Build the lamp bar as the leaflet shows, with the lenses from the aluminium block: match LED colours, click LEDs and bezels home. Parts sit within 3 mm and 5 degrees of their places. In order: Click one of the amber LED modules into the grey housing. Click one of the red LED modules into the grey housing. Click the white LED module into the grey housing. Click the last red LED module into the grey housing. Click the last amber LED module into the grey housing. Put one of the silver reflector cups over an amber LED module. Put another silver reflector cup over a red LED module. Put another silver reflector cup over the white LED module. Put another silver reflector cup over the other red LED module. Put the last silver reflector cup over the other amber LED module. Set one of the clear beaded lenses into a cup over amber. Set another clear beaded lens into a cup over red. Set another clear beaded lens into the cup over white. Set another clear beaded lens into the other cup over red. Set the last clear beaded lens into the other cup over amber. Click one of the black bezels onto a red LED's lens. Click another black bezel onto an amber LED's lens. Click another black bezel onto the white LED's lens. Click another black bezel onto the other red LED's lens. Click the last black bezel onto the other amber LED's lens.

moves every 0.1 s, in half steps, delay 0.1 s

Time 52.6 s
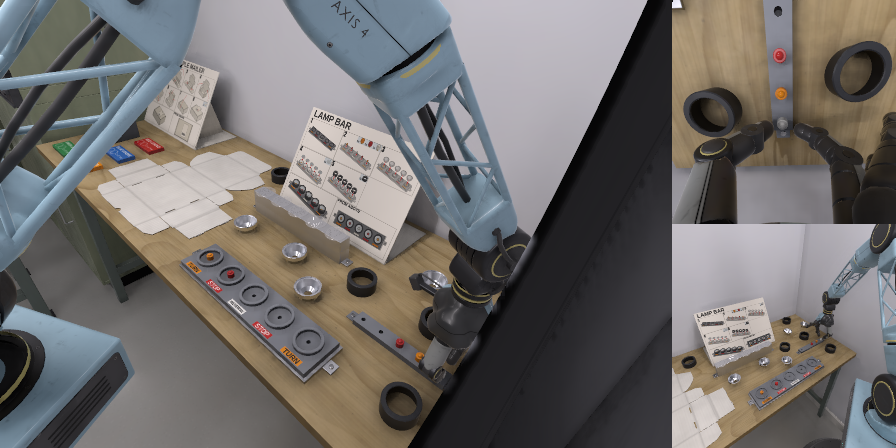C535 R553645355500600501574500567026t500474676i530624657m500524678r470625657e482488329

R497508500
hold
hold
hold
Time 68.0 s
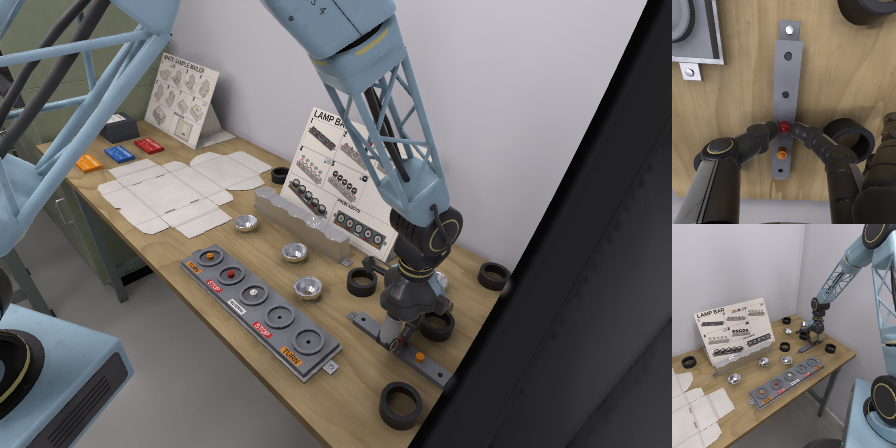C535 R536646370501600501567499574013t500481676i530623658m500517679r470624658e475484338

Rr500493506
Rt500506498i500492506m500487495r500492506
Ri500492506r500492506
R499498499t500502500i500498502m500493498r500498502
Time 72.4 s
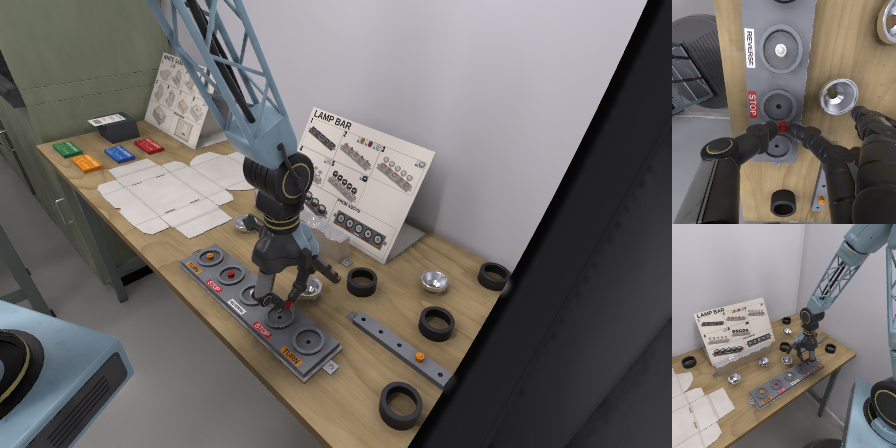C535 R477636384501600501567499574010t500481676i530595676m500514678r470608671e440464346

R490526502
hold
hold
hold
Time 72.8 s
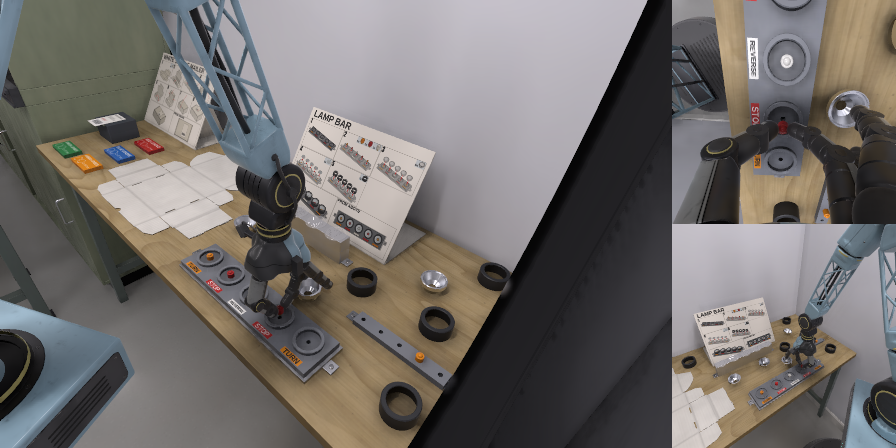C535 R476639384501600501567499574010t500481676i530595676m500514678r470608671e442465348

hold
hold
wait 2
R499506501
R497512503
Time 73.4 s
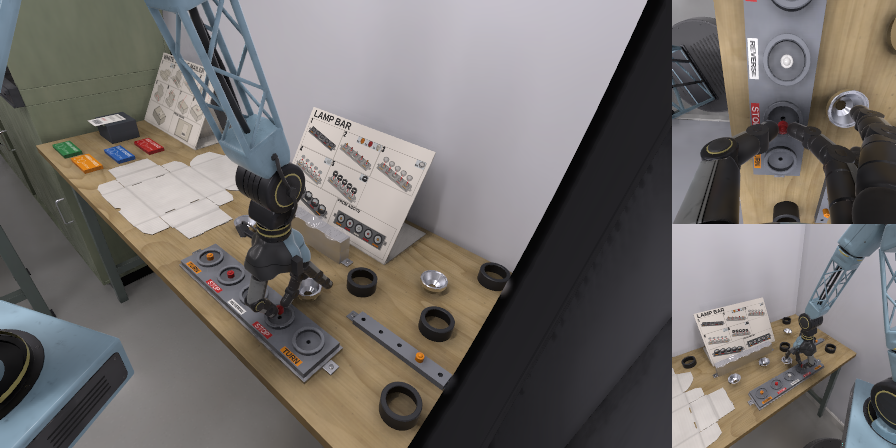C535 R476639384501600501567499574010t500481676i530595676m500514678r470608671e442466348

R497514503
R500510503
R500508500
R500506500
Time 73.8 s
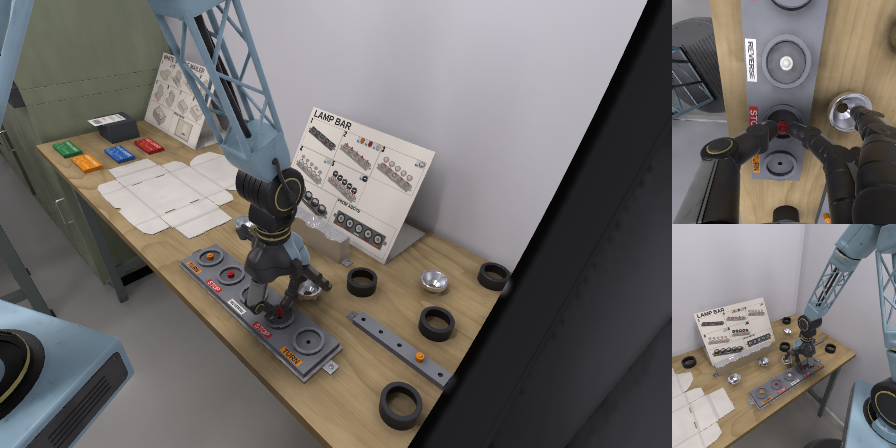C535 R475642385501600501567499574010t500481676i530595676m500514678r470608671e444467350

hold
hold
hold
hold
hold
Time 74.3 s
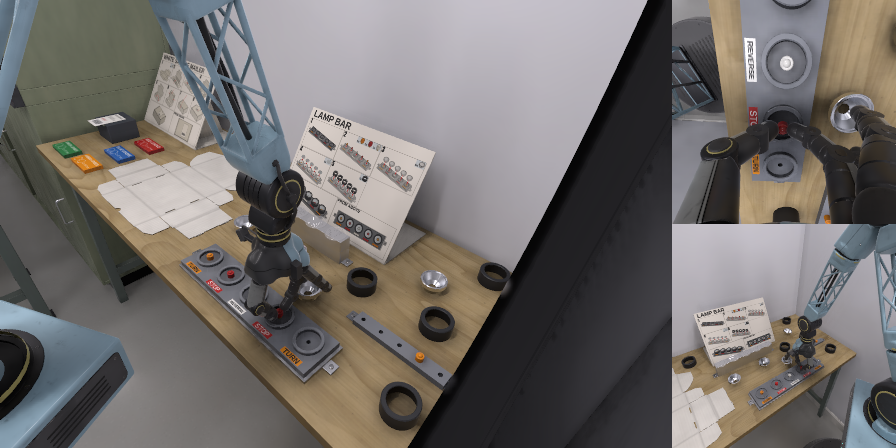C535 R475642385501600501567499574010t500481676i530595676m500514678r470608671e444467350

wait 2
Rt500512495i500503499m500484493r500502498
Rt500519492i500504498m500474487
Rt500521491i500502499m500471485r500502499
R500502500t500520491i500499500r500503498
R500506500504500496500i500498501m500471485r500503498
R499510499508500491500i500498501
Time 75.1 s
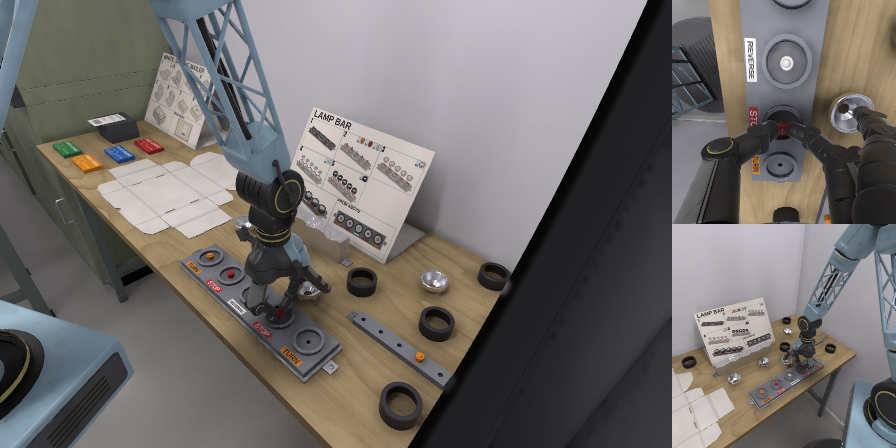C535 R475642385501600501567499574008t500482675i530597675m500513677r470606672e444467350

R497512497511500489500
R499516499513500490500
R500518500
R501520499504500496500
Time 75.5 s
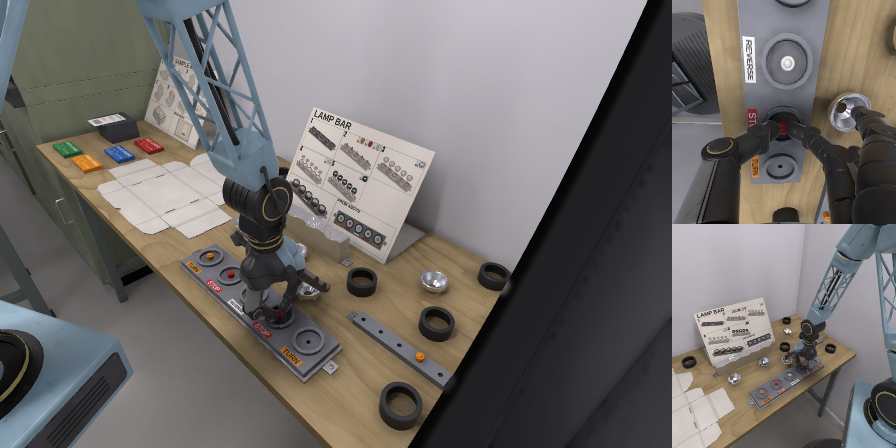C535 R475643384507599508567489573008t500483674i530595676m500514678r470605672e443466350

R500520500
hold
R500506500497500503500
R501496501494500506500
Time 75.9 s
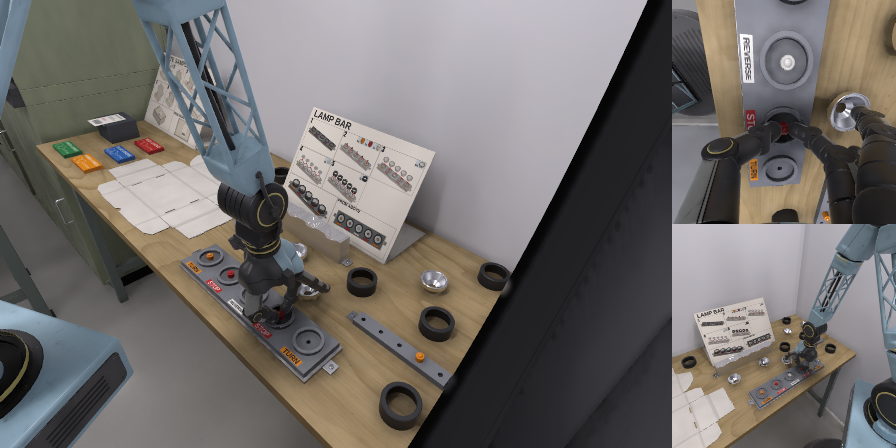C535 R475644384509599509567488573008t500485673i530595676m500516678r470605672e443467351

R501494501
hold
Rt500515494m500475488
R499498499t500511496i500502499m500481492r500505497
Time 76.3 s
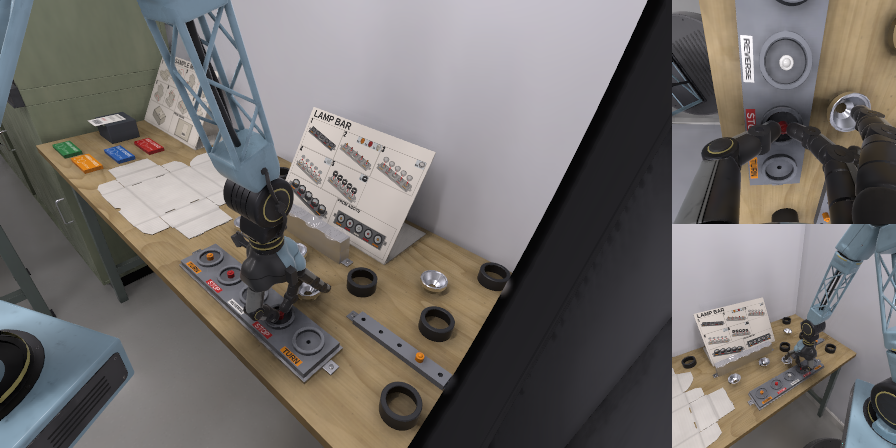C535 R475644384506600506567491574006t500484674i530595676m500513678r470605672e443467350

Rt500507498i500506497m500487495r500507495
Rt500504499i500509495m500493497r500508494
Rt500503499i500512494m500495498r500508494
R500500500499500501500i500511494r500504497
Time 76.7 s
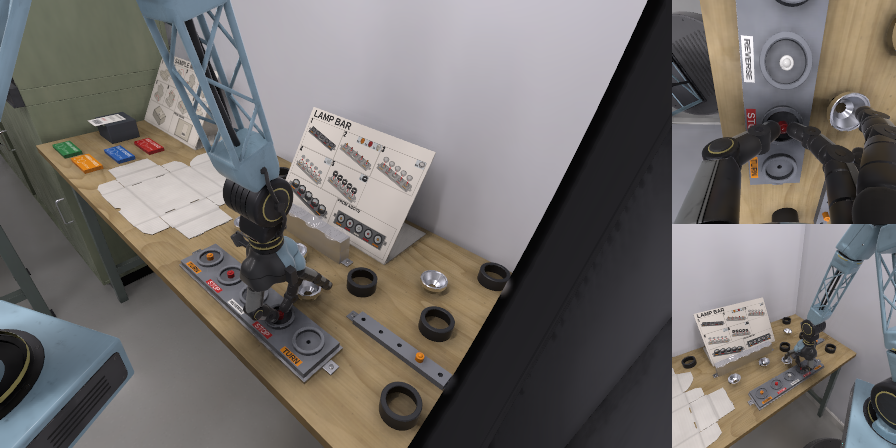C535 R475643384506600506567491574008t500483675i530606671m500515678r470613666e443466350

R500498500i500509495r500501499
R500498500497500503500m500493498
R500496500497500503500
R501494501496500504500r500499500
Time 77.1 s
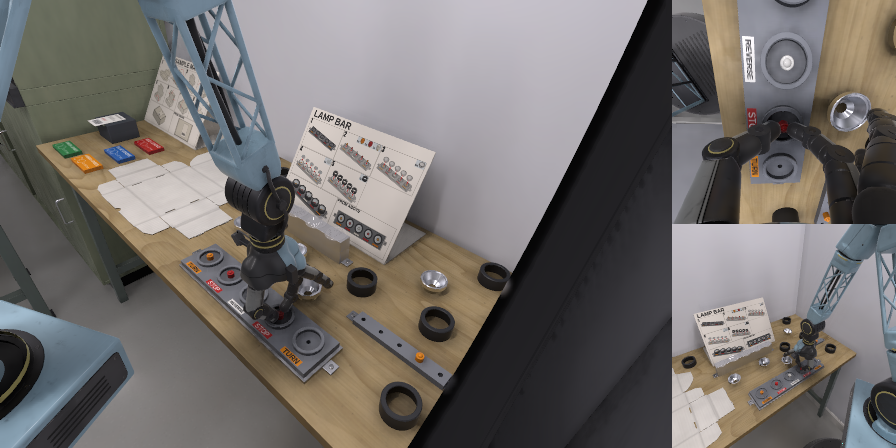C535 R475643384505600505567493574007t500484675i530612667m500513678r470613666e443466350

R501492501t500504499r500499501e501500490
R501494501497500503500t500502500i500499500m500494498r500499501e503500491
R500498500t500502500i500498501m500495498r500498501e501500496
R500506500t500502500i500497502m500494498r500497502e504502504
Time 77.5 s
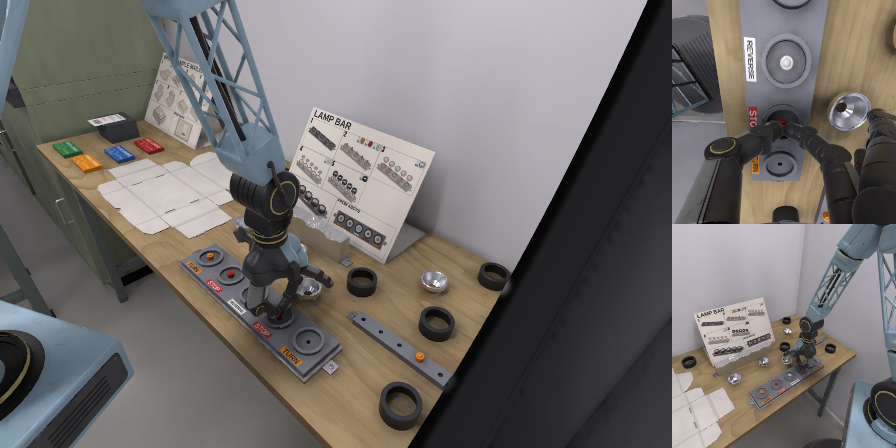C535 R475642384503600503567496574000t500487674i530611667m500509677r470612667e443466349

R499512499t500501500i500497502m500497499r500497502e509506508
R499510499m500496499e507504507
R500498500t500501500i500497502m500495498r500497502
Rt500502499i500496502m500494497r500496502
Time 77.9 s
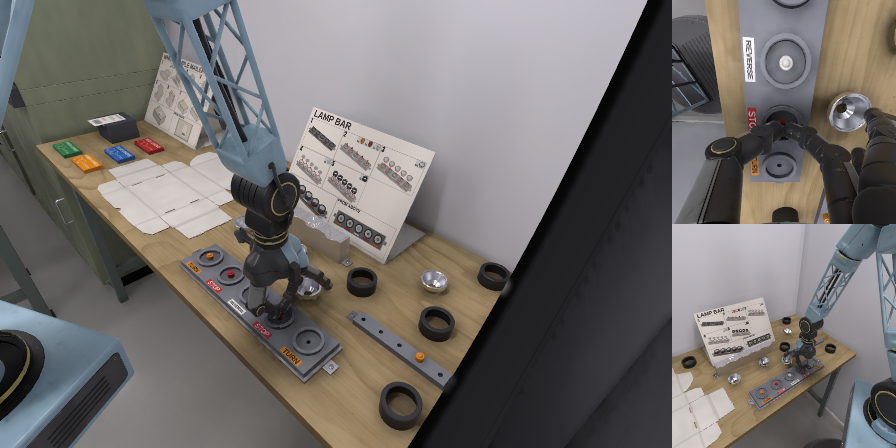C535 R475642385503600503567496574000t500487674i530608669m500508677r470609669e443467349

Ri500495503m500493497r500496502
Rt500504498i500494503m500492496r500495503
Ri500493504m500491496r500493504
R499502499i500493504r500492504
